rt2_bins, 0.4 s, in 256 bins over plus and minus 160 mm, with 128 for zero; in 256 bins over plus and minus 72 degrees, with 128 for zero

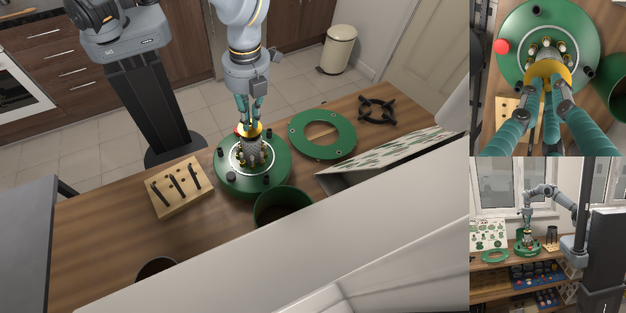R 610 286 224, 1 0 -100, 51 86 1, 15. Base. Camera 1011 122 687, -56 15 -82, 38 92 -9

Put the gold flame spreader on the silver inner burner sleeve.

0 130 129 122 128 128 128 235 128 128 128
